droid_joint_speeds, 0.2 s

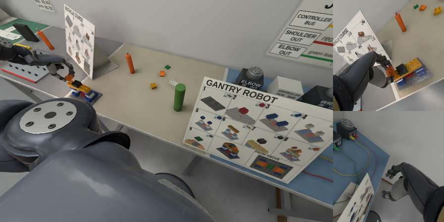R joints 132 38 -114 105 96 -114 132, 484 -259 327, -2 -1 -100, 20 -98 1, 46, tips 15 16 124, 23 77 125, 6 77 126, -10 40 66, -22 39 60. L joints 75 127 -94 86 127 -45 -45, 202 727 131, 0 0 -100, -98 -21 0, 25, tips 15 -28 124, 24 -68 125, 6 -68 125, -10 -42 56, -22 -42 51. Torso joints 720. Base. Head 37 56. Camera 107 43 557, 44 33 -83, 60 -80 0

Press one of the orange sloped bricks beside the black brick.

[0.00, 0.00, 0.00, 0.00, 0.00, 0.00, 0.00, 0.52, 0.000, 0.000, 0.000, 0.000, 0.000, 0.000, 0.000, 0.000, 0.000, 0.000, 0.000, 0.000, 0.000, 0.000, 0.000, 0.00, 0.00, 0.00, 0.00, 0.00, 0.00, 0.00, 0.89, 0.000, 0.000, 0.000, 0.000, 0.000, 0.000, 0.000, 0.000, 0.000, 0.000, 0.000, 0.000, 0.000, 0.000, 0.000, 0.000, 0.000, 0.000, 0.00, 0.00, 0.00]
